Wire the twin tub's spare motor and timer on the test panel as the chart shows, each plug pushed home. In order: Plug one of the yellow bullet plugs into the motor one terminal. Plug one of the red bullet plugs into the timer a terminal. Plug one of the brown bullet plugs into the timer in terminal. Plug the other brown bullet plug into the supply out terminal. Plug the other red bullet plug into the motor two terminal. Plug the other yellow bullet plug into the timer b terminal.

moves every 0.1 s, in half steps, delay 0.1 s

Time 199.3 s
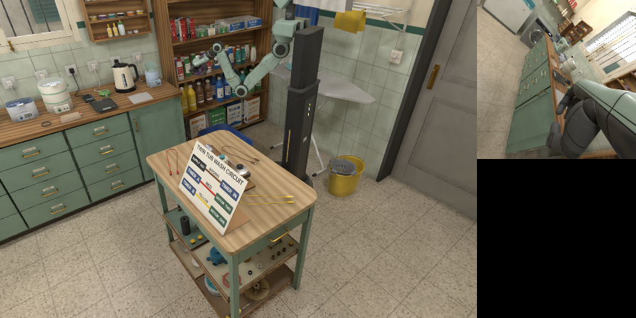C535 R427701795484596524402487486009t522536629i524576630m508552590r487548580e508723784

B506500559
B507500561
B507500563
B507500565
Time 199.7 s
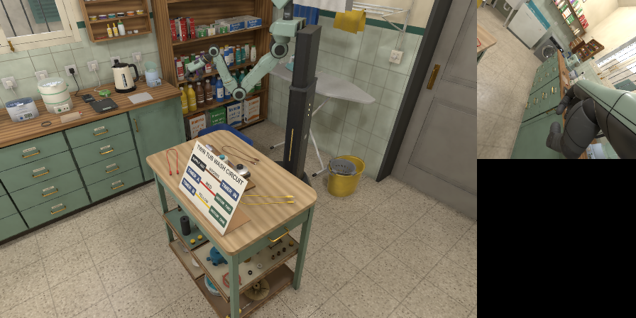C535 R421701766479596521406487468009t522536629i524576630m508552590r487548580e502723771

B507500567
R500500498 B508500568
B508500569
B508500570
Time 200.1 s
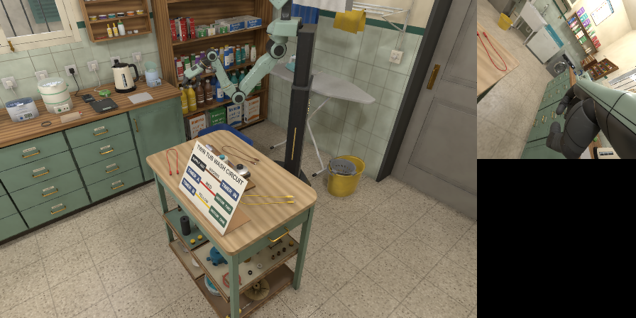C535 R420701733475596516415487449009t522536629i524576630m508552590r487548580e499723755

B507500570
B507500570
B508500569
B508500569
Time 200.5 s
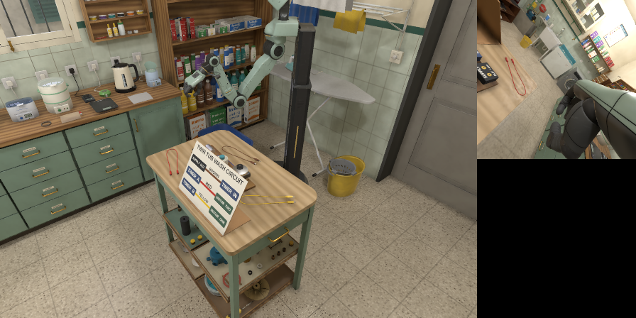C535 R427701699473596511428487432009t522536629i524576630m508552590r487548580e499723738

B507500569
B507500566
B507500564
B507500562
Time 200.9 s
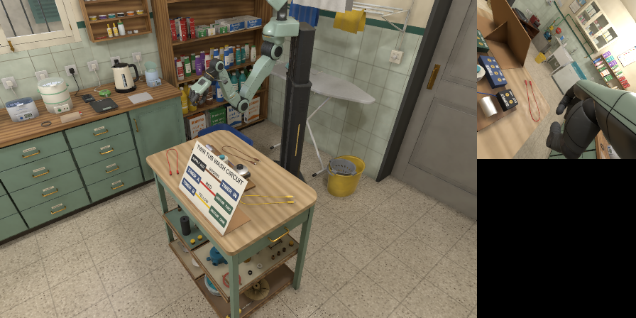C535 R440701669471596505443487419009t522536629i524576630m508552590r487548580e503723722

B507500560
B507500557
B506500554
R500500502 B506500551
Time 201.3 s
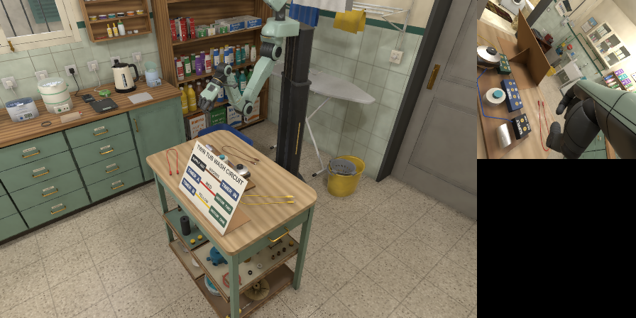C535 R457701646471596499459487410009t522536629i524576630m508552590r487548580e509723708

B505500547
B505500543
B504500539
B504500535
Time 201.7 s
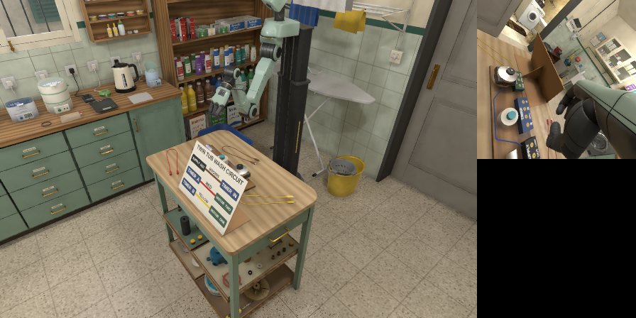C535 R472701630471596495472487405009t522536629i524576630m508552590r487548580e516723699

B504500530
B503500525
R498500502 B502500521
B502500517
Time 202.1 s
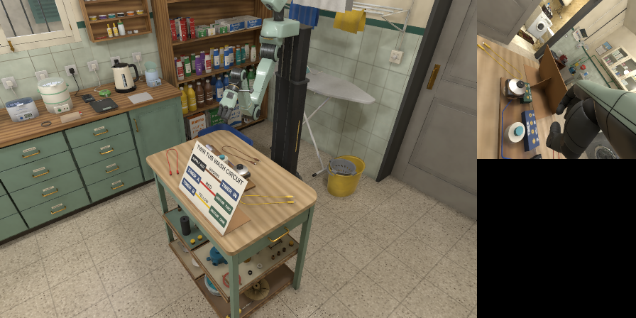C535 R483701621472596493481487403009t522536629i524576630m508552590r487548580e521723693

R498498502 B502500512
B501500507
hold
hold
